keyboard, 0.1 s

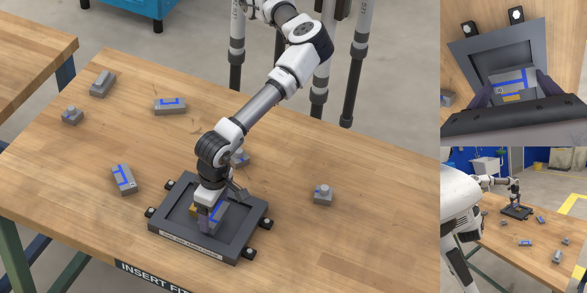R -2 1388 1086, 1 100 0, -45 1 -89, 87. Base. Camera 1452, 1 73 68, 100 -1 0

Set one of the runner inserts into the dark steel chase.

> f3 x12
